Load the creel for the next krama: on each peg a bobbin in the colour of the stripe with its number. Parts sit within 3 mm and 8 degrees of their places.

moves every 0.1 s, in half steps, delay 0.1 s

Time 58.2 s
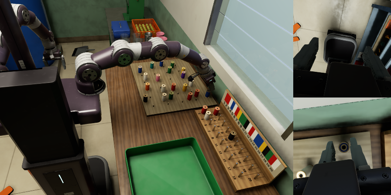C543 R606695484548587515529500404034e517620456 L360707530500600500597500522094e356598483

hold
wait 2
R499498498
hold
hold
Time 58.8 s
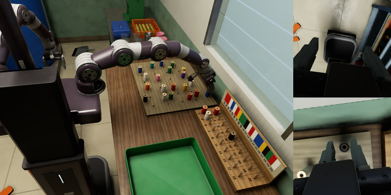C543 R606695483548587515529500404034e517619456 L360707530500600500597500522094e356598483

hold
R499512496
R499524496
R499534496
R499538498
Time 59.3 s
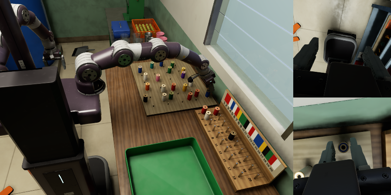C543 R606698483548587515530500404034e518623455 L360707530500600500597500522094e356598483

R497536497
R498524499
R498514499
R498508499
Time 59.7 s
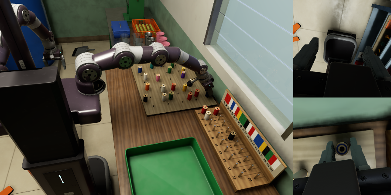C543 R606705483547587515529500404034e518627456 L360707530500600500597500522094e356598483

hold
hold
R499498498501500498488
R499500498
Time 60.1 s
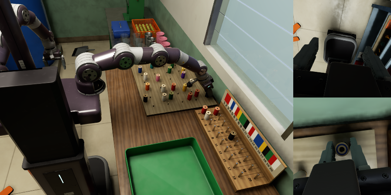C543 R606706483548587515529500404034e518627456 L360707530500600500597500522094e356598483

R499500498500500500500
hold
R498500499500500500496
hold
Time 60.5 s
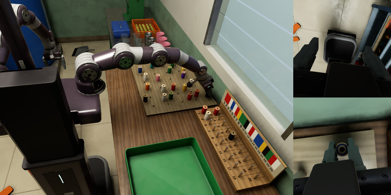C543 R606706483548586515529500404025e518627456 L360707530500600500597500522094e356598483

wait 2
R499490498
R499478498
R497462497
R497448497
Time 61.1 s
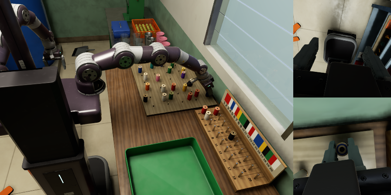C543 R606701483548586515530500404025e518623455 L360707530500600500597500522094e356598483

R497436489
R496430476500504500500
R491440448499508502500
R488458418499512502500
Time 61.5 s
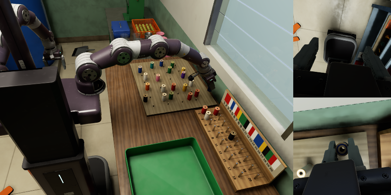C543 R605687477549586513527500404025e516611452 L360707530500600500597500522094e356598483

R492482399500516500500
R496494389500518500500
R503500385500518500500
R511504387499518502500
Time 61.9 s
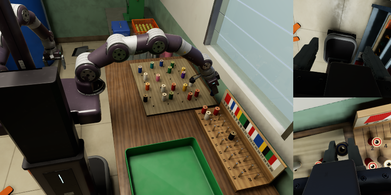C543 R605685454550586508515501401025e515604442 L360707530500600500597500522094e356598483

R518510393498518499500
R521518406498516499500
R519516428500512500500
R515508452500508500500
